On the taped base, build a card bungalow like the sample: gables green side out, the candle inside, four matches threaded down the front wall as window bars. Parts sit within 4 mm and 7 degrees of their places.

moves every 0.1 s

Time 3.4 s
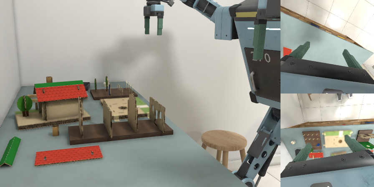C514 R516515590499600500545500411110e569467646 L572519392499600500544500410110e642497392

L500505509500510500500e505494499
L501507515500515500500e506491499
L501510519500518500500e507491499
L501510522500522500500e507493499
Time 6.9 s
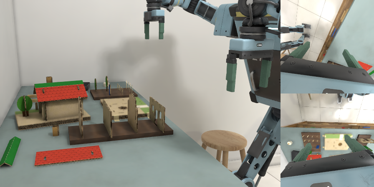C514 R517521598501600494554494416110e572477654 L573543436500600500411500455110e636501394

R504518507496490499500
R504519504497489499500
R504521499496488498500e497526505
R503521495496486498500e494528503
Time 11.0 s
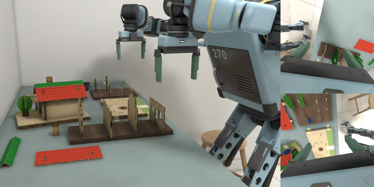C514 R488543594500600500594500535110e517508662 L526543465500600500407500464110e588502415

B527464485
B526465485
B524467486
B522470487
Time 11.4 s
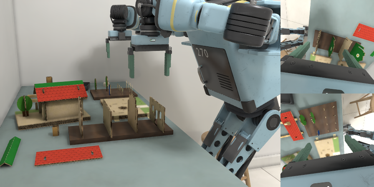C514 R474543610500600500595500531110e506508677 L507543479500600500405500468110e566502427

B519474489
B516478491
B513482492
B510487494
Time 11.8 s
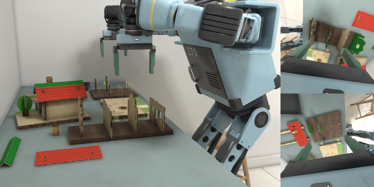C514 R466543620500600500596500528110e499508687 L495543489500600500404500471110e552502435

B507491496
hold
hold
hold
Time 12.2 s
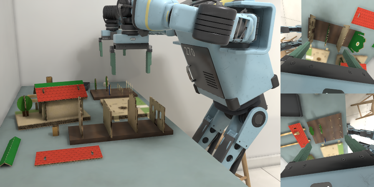C514 R465543621500600500596500528110e498508689 L493543490500600500404500471110e548502437

hold
hold
hold
hold
hold
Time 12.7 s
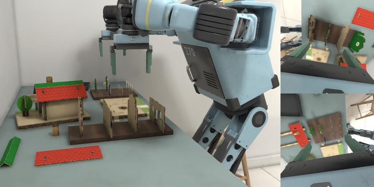C514 R465543621500600500596500528110e498508689 L493543490500600500404500471110e548502437

L501511499500500500460
L501523499500500500460
L501536497500500500460
L501543496500501501460
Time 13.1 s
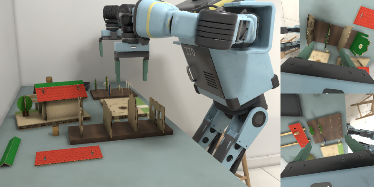C514 R465543621500600500596500528110e498508689 L494552489500600500404500471076e550506437

L502541497500501501460
L502533498500500501460
L501524499500500500473
L500516500e500503500
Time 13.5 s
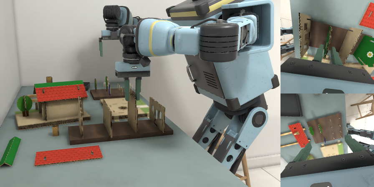C514 R465543621500600500596500528110e498508689 L494567488499600500404499472020e552513436

L500509500
L499504500
L500502500
hold
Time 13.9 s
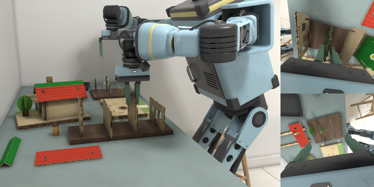C514 R465543621500600500596500528110e498508689 L494570488500600500404500472020e551513436

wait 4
L501500499500500500491
hold
hold
hold
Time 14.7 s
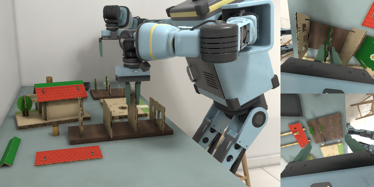C514 R465543621500600500596500528110e498508689 L494570488500600500404500472020e552513436

hold
hold
L500500500500500500495
hold
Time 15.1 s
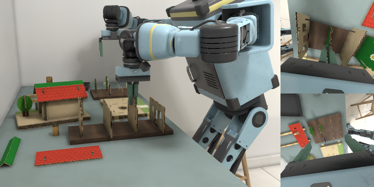C514 R465543621500600500596500528110e498508689 L494570488500600500404500472004e552513436

L500500500500500500497
hold
hold
L500489500
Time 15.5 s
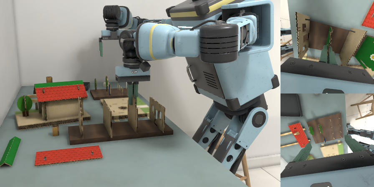C514 R465543621500600500596500528110e498508689 L494570488500600500404500472003e552513436

L500479502500498500500
L497477513500492500500
L494483526500486500500
L492490536500480500500
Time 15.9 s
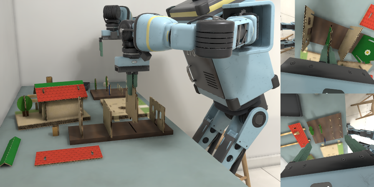C514 R465543621500600500596500528110e498508689 L493561494499600500408499462003e547510438

L491496541500475500500
L490499543500474500500e468499526
L491499544500474500500e469498528
L491499543500474500500
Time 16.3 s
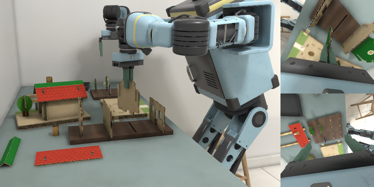C514 R465543621500600500596500528110e498508689 L489560512500600499429499430003e534510449

L491500543500474500500
L490499543500474500500
L490499543500474500500
L490499543500473501500
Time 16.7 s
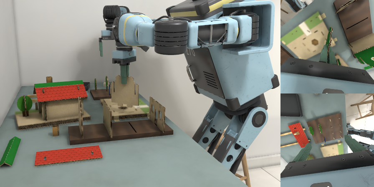C514 R465543621500600500596500528110e498508689 L485560531500600499460499408003e522511463

L491499544500473501500e480498536
L491499543501474500500e482497537
L491499542501475500500
L492500539500477501500
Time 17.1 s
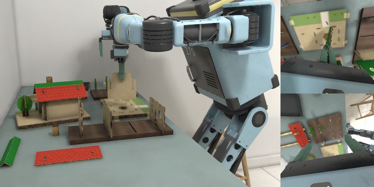C514 R465543621500600500596500528110e498507689 L481559549500600500499500400003e514511480

L492501534500479501500
L494506528500483500500
L495509521500487500500
L497511512500492501500
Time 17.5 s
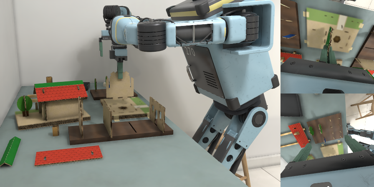C514 R465543621500600500596500528110e498507689 L478561562500600499525499403003e510512492

L499511505
L500509501501499500500
L500505500
L499502500500500500500
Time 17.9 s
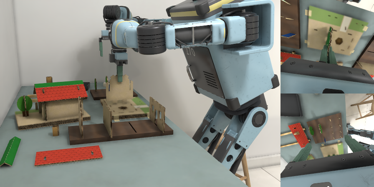C514 R465543621500600500596500528110e498507689 L478565563500600500528500404003e510514493

hold
hold
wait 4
L501500500
L502501500
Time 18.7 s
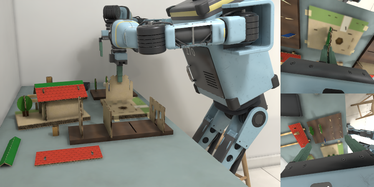C514 R465543621500600500596500528110e498507689 L478565563500600500528500404003e510514493

L501503500
L500505500
L500506500
L501505500
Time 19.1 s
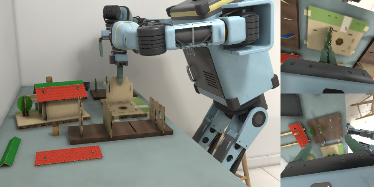C514 R465543621500600500596500528110e498507689 L478567563500600500528500404003e511515493

L500505500
L500505500
L500506500
L500505500
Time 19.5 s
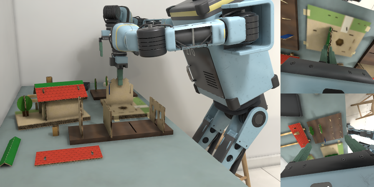C514 R465543621500600500596500528110e498507689 L478569563499600500528500404003e511517493

L500504500
Le499498500
hold
hold
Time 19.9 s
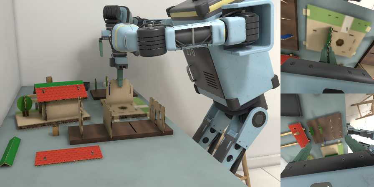C514 R465543621500600500596500528110e498508689 L478570563499600500528500404003e510516493

hold
L500500500
hold
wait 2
L500500500500500500517
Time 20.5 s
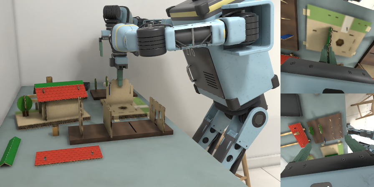C514 R465543621500600500596500528110e498508689 L478570563499600500528500404005e510516493

hold
hold
hold
hold
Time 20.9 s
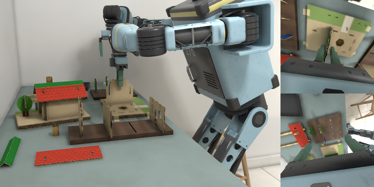C514 R465543621500600500596500528110e498508689 L478570563500600500528500404020e510516493

hold
L500490500
L501477500
L500463500
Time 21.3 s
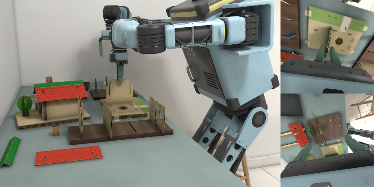C514 R465543621500600500596500528110e498508689 L478563563499600500528500404020e510514493

L497457497500501499500
L484463483500510499500
L469475467500520500500
L460488457500525500500e503489485
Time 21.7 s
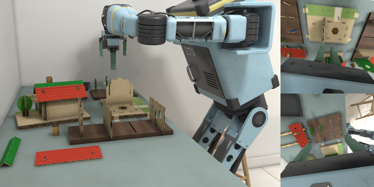C514 R465543621500600500596500528110e498508689 L469549554500600500509500400020e510506490

L457497454500527500500e503492487
L459501454500528500500e503496489
L462502453500528501500e502498491
L468502451500529501500e503498489
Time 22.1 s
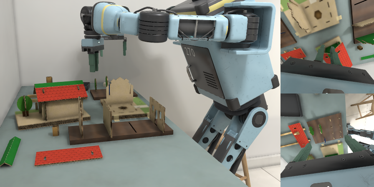C514 R465543621500600500596500528110e498508689 L452549534500600500468500405020e512504485

L475502448500528501500
L484503445499528501500
L492502444499528501500
L500502442500529500500
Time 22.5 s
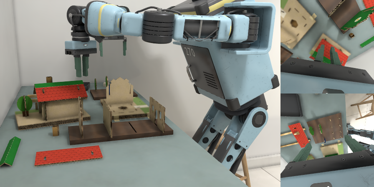C514 R465543621500600500596500528110e498508689 L446550510499600500432499427020e515504477

L505503439500528500500e517500464
L508506438500528500500e520501464
L509510441500527500500e520504468
L508518450500523500500e518508474
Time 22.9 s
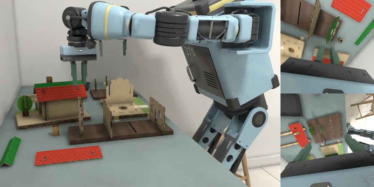C514 R465543621500600500596500528110e498508689 L450553484499600500409499459020e523505462

L507526462500518500500
L504529478499511500500
L501528491
L500523499
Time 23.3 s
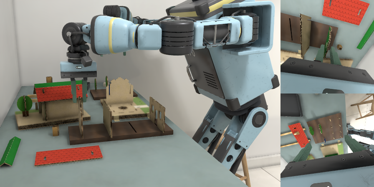C514 R465543621500600500596500528110e498508689 L451565475499600500404499472020e527511457

L500516501500500500500
L500509500
L500505500
L500502500
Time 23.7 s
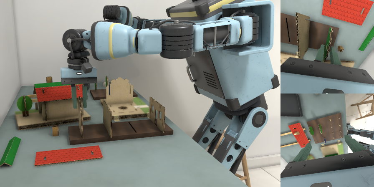C514 R465543621500600500596500528110e498508689 L451569475499600500404499472020e527513457

hold
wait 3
L500500500500500500491
hold
hold
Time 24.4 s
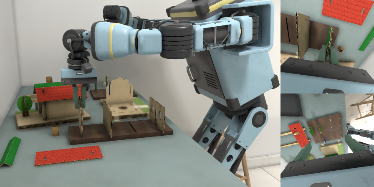C514 R465543621500600500596500528110e498508689 L451569476499600500404499472011e527513457

L500500500500500500495
hold
L500500500500500500497
hold
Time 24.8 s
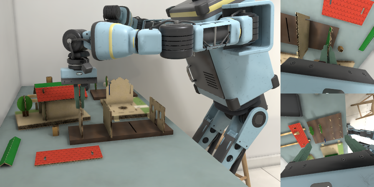C514 R465543621500600500596500528110e498508689 L451569476499600500404499472003e527513457

hold
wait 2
L500489500
L501477501500501500500
L505468509500507500500
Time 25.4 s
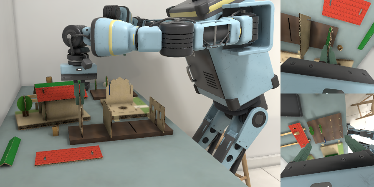C514 R465543621500600500596500528110e498508689 L451564476499600500404499472003e527511456

L511466518500514500500e503482495
L516465525500520500500
L519468530500525500500
L521473533501527499500
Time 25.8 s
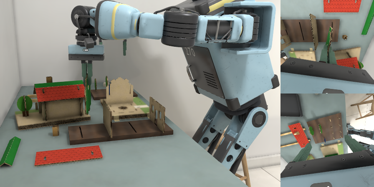C514 R465543621500600500596500528110e498508689 L458550486498600499400498501003e529504454

L521477533500526499500
L521483532500526499500
L521489533500526500500e498493502
L521496533500526500500
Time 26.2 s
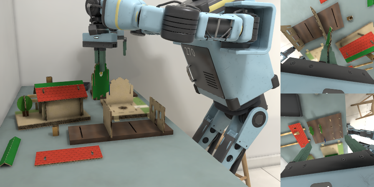C514 R465543621500600500596500528110e498508689 L467542500499600499408499539003e528501454

L521502533500527499500
L520507533501527499500
L521513533501526499500
L521518532500526500500
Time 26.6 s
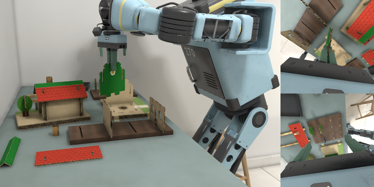C514 R465543621500600500596500528110e497508689 L476545514499600500431500572003e526503457

L520522532500526500500e494509508
L519524529500524500500
L516524526500520500500
L513524520500516500500
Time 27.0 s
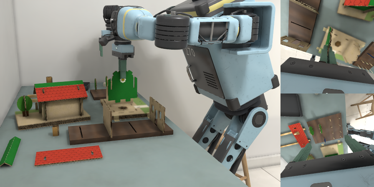C514 R465543621500600500596500528110e498508689 L484555527499600499460500592003e523508461

L509522515500512500500
L506519509500507500500
L503514504500503500500
L500508501
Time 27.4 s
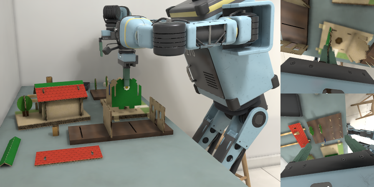C514 R465543621500600500596500528110e497508689 L487563531499600499472500596003e522512463

L500504500
L500502500
hold
hold
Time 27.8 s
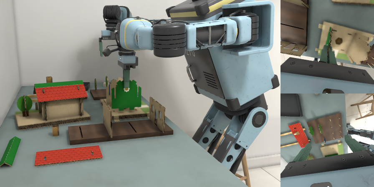C514 R465543621500600500596500528110e498508689 L487564532499600499472500596003e522513463

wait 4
L500501499
L499503499501500500500
L499504500
L499505500
